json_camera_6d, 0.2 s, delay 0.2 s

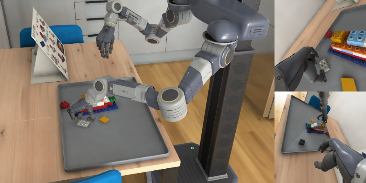R -149 -194 1711, -2 84 54, -36 50 -79, 39, tips 15 19 124, 24 73 125, 6 74 125, -10 40 66, -21 39 60. L -237 123 1429, -2 84 54, 97 14 -18, 28, tips 16 -17 107, 16 -77 107, 7 -43 74, -10 -40 66, -22 -39 59. Base. Camera 907, 2 -84 -54
{"right": {"position": [-0.149, -0.194, 1.711], "rotation": [0.934, 0.211, -0.290, -0.358, 0.497, -0.790], "gripper": 0.039, "thumb": [0.015, 0.019, 0.124], "index": [0.024, 0.073, 0.125], "middle": [0.006, 0.074, 0.125], "ring": [-0.010, 0.040, 0.066], "little": [-0.021, 0.039, 0.060]}, "left": {"position": [-0.237, 0.123, 1.429], "rotation": [0.231, -0.524, 0.820, 0.973, 0.141, -0.184], "gripper": 0.028, "thumb": [0.016, -0.017, 0.107], "index": [0.016, -0.077, 0.107], "middle": [0.007, -0.043, 0.074], "ring": [-0.010, -0.040, 0.066], "little": [-0.022, -0.039, 0.059]}, "base": [0.000, 0.000, 0.000]}

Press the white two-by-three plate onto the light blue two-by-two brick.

{"right": {"position": [-0.149, -0.194, 1.712], "rotation": [0.934, 0.211, -0.290, -0.358, 0.497, -0.790], "gripper": 0.039, "thumb": [0.015, 0.019, 0.124], "index": [0.024, 0.074, 0.125], "middle": [0.006, 0.074, 0.125], "ring": [-0.010, 0.040, 0.065], "little": [-0.021, 0.039, 0.060]}, "left": {"position": [-0.236, 0.138, 1.437], "rotation": [0.231, -0.524, 0.820, 0.973, 0.140, -0.184], "gripper": 0.028, "thumb": [0.016, -0.017, 0.107], "index": [0.017, -0.077, 0.107], "middle": [0.007, -0.043, 0.073], "ring": [-0.010, -0.040, 0.066], "little": [-0.021, -0.039, 0.059]}, "base": [0.000, 0.000, 0.000]}
